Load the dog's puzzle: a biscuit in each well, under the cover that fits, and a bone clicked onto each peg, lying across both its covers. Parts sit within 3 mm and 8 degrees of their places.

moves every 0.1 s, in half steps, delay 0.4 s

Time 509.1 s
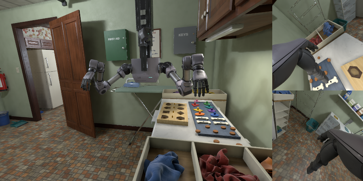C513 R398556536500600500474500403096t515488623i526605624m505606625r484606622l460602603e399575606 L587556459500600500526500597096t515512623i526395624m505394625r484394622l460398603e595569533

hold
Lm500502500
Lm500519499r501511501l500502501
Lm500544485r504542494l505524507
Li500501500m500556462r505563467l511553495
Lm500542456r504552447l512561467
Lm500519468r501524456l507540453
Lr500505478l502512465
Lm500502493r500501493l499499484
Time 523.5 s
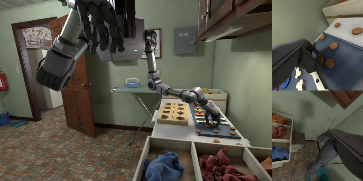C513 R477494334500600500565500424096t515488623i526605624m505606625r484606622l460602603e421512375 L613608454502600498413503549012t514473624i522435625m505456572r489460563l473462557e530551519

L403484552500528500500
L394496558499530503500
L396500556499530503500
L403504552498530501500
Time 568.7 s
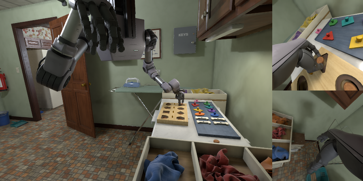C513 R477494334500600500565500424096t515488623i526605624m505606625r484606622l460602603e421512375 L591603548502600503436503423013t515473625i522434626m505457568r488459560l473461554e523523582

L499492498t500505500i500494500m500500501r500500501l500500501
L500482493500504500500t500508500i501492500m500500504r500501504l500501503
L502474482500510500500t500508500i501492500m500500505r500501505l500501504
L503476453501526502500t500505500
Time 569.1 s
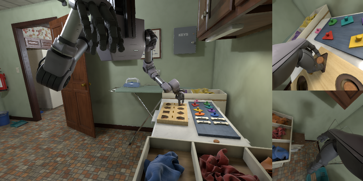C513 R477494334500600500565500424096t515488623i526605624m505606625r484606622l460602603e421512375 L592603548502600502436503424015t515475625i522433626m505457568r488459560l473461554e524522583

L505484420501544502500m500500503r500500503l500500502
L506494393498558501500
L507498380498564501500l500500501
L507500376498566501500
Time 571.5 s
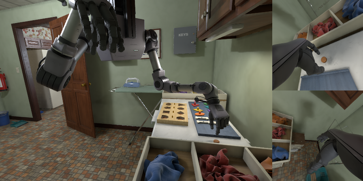C513 R477494334500600500565500424096t515488623i526605624m505606625r484606622l460602603e421512375 L599602416500600497505503600029t515484625i523423626m505457574r489460566l473462559e543544493

hold
hold
hold
hold
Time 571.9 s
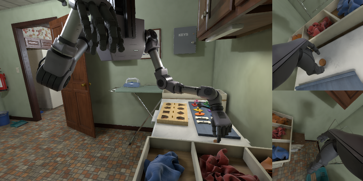C513 R477494334500600500565500424096t515488623i526605624m505606625r484606622l460602603e421512375 L599608414499600497509503600029t515484625i523423626m505457574r489460566l473462559e545543491

L501508502t500496500i499505500
L501514502t500494500i499506500
L500516500502500499500i499507500
L500516500t500495500i499507500
L500512500t500495500i499507500
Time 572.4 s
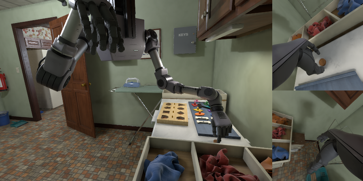C513 R477494334500600500565500424096t515488623i526605624m505606625r484606622l460602603e421512375 L599609414499600497509503600028t515483625i523424626m505457574r489460566l473462559e545543491

L500506500t500495500i499507500
L500502500t500495500i499507500
Lt500499499i500503499
Lt501494499i500506498m500500499r500500499l500500499
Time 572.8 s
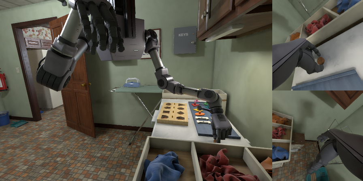C513 R477494334500600500565500424096t515488623i526605624m505606625r484606622l460602603e421512375 L599612414500600497509503600017t515477625i522433626m505457574r489460566l473462559e545543490

Lm500500497r500500497l500500497
Lt501493499i500506498
L500498500m500500497r500500497
L500482500m500500497r500500497l500499498
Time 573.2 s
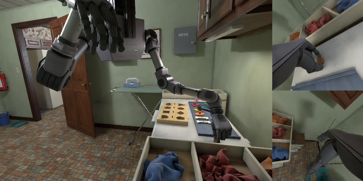C513 R477494334500600500565500424096t515488623i526605624m505606625r484606622l460602603e421512375 L599612414500600497509503600014t515476625i522436626m505457574r489460566l473462559e546543490

L499460506500496500500
L495440525500486500500
L487434549500472500500m500499498r500499499l500500499
L478454584501454502500
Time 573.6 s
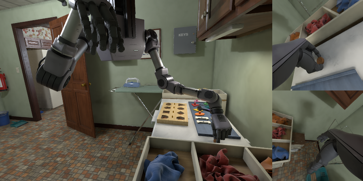C513 R477494334500600500565500424096t515488623i526605624m505606625r484606622l460602603e421512375 L599610414500600497509503600013t515475625i522437626m505457570r489460562l473462556e545543490

L473480609501438502500
L471496620501432502500
L469500621501432502500
L470500625503430501500
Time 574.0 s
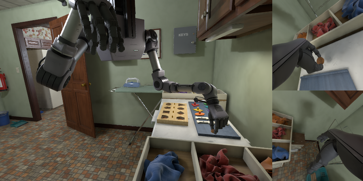C513 R477494334500600500565500424096t515488623i526605624m505606625r484606622l460602603e421512375 L596598425500600498487502599014t515475625i522437626m505456568r488459560l473461555e535549503

L470502622503430501500
L470502622503430501500
L470502625502430499500
L469502624502430499500
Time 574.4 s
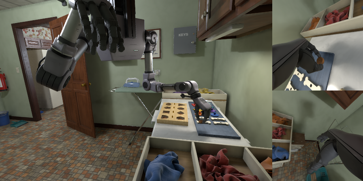C513 R477494334500600500565500424096t515488623i526605624m505606625r484606622l460602603e421512375 L590597452500600498439501580014t515475625i522437626m505456567r488459560l473461554e515551525

L469502624503430501500
L470500622504430499500
L471502624503428498500
L470502622502430499500
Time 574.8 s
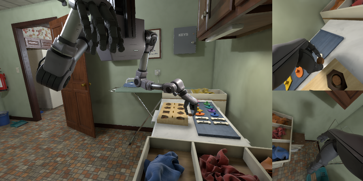C513 R477494334500600500565500424096t515488623i526605624m505606625r484606622l460602603e420512375 L583597479500600499408500538014t515475625i522437626m505456567r488459560l473461554e499545541

L471502624502430499500
L471502627503428498500
L470502622504430499500
L470502622504432499500
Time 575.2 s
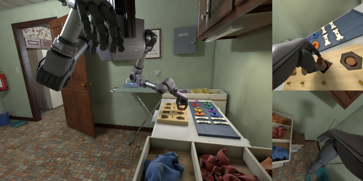C513 R477494334500600500565500424096t515488623i526605624m505606625r484606622l460602603e420512375 L577597505500600500401500486014t515475625i522437626m505456567r488459560l473461554e492537556

L472502621503432498500
L473504616502434499500
L476508597502444499500
L483514573503460501500
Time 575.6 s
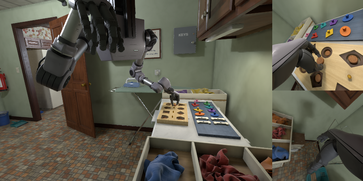C513 R477494334500600500565500424096t515488623i526605624m505606625r484606622l460602603e421512375 L571597532501600501421501438014t515475625i522437626m505456567r488459560l473461554e494527571

L489522545503476501500
L495522522503488501500
L497516507
hold
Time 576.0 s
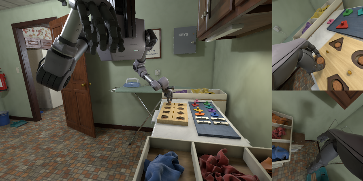C513 R477494334500600500565500424096t515488623i526605624m505606625r484606622l460602603e421512375 L566599553501600502453502412014t515475625i522437626m505456567r488459560l473461554e502517584

L500502500500500500500
hold
hold
hold
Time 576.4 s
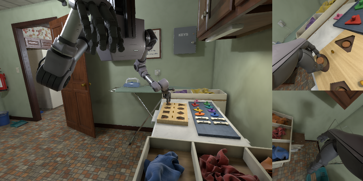C513 R477494334500600500565500424096t515488623i526605624m505606625r484606622l460602603e421512375 L565602556501600503458503409014t515475625i522437626m505456567r488459560l473461554e503518584

L501508502t501497499i500503499
L501516502t500501500i500501500
L501514502500498500500i500499500
L500508500
Lt500501500i500499500
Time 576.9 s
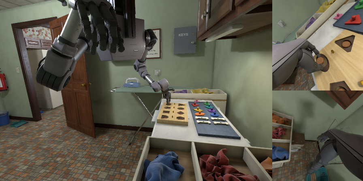C513 R477494334500600500565500424096t515488623i526605624m505606625r484606622l460602603e421512375 L565603556501600503458503409014t515475625i522437626m505456567r488459560l473461554e503518583

Li500499500
L500496500t500505500i500495500
L500490500t500507500i501491500m500501503r500501503l500501502
L498480501t501508500i501490500m500501505r500501504l500501504
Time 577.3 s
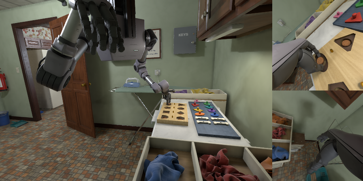C513 R477494334500600500565500424096t515488623i526605624m505606625r484606622l460602603e421512375 L565605556501600503458503409016t514477625i522435626m505456567r488459560l473461554e502519582

L496470498t501504500m500500505r500501505
L479470483498500501500m500500504l500500503
L461476470497500502500t500499500
L460488469r500500501
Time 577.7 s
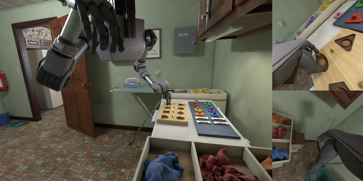C513 R477494334500600500565500424096t515488623i526605624m505606625r484606622l460602603e421512375 L565603556501600503458503409026t515483625i523427626m505457570r489459562l473462556e503518584

L469496475498500501500m500500501
L479500483
L489500491498500501500
hold
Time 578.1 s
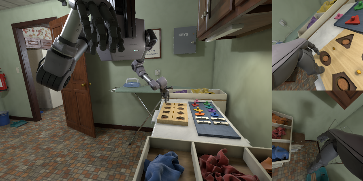C513 R477494334500600500565500424096t515488623i526605624m505606625r484606622l460602603e421512375 L559597551500600501458501409028t515484625i523424626m505457574r489460566l473462559e494518580

L499500498
hold
hold
hold
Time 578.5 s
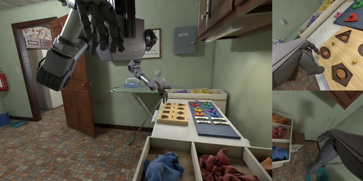C513 R477494334500600500565500424096t515488623i526605624m505606625r484606622l460602603e421512375 L556597549500600500458500409028t515484625i523424626m505457574r489460566l473462559e489519577

Lt500501500i500498500m500500501
Lt500507501i501491502m500499512
Lt500517501i502483501m500486534
Lt500524499i502475499m500463547
Lt500522497m500442537
Li501488497m500451518
Lm500470503
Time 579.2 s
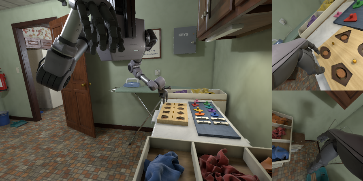C513 R477494334500600500565500424096t515488623i526605624m505606625r484606622l460602603e421512375 L555597549500600500458500409040t515490626i524415627m505456588r489460566l473462559e489519577

Lm500489499
hold
hold
hold
